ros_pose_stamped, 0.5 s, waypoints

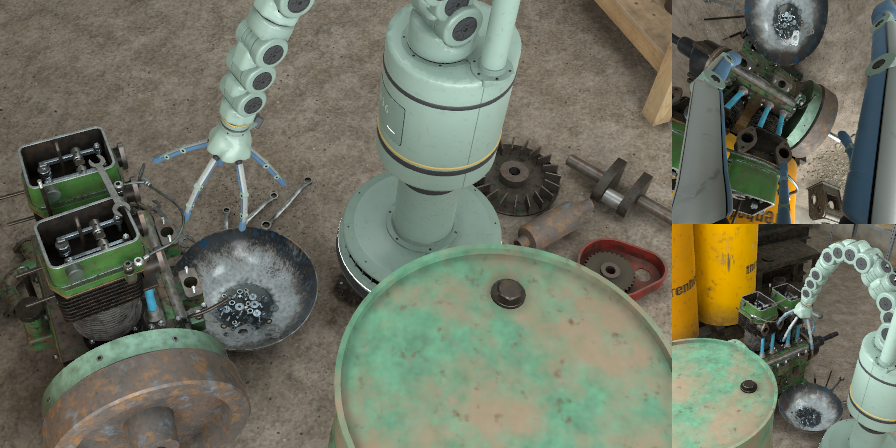R 560 50 684, 25 0 -97, 36 93 9, 182, tips 0 -100 191, 138 -45 165, 59 81 192, -59 81 192, -138 -45 165. Camera 847 1316 2221, -25 -56 -79, -93 37 3
pose: {position: {x: 0.5597, y: 0.0503, z: 0.6835}, orientation: {x: 0.189, y: 0.974, z: 0.021, w: 0.123}}
gripper: {position: 0.1823}
thumb: {thumb_x: 0.0000, thumb_y: -0.1002, thumb_z: 0.1915}
index: {index_x: 0.1382, index_y: -0.0449, index_z: 0.1654}
middle: {middle_x: 0.0588, middle_y: 0.0809, middle_z: 0.1915}
ring: {ring_x: -0.0589, ring_y: 0.0810, ring_z: 0.1918}
little: {little_x: -0.1381, little_y: -0.0449, little_z: 0.1655}

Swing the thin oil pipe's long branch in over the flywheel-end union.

pose: {position: {x: 0.5774, y: 0.0554, z: 0.6841}, orientation: {x: 0.189, y: 0.973, z: 0.024, w: 0.127}}
index: {index_x: 0.1377, index_y: -0.0448, index_z: 0.1663}
middle: {middle_x: 0.0587, middle_y: 0.0808, middle_z: 0.1916}
ring: {ring_x: -0.0599, ring_y: 0.0827, ring_z: 0.1911}
little: {little_x: -0.1377, little_y: -0.0447, little_z: 0.1663}
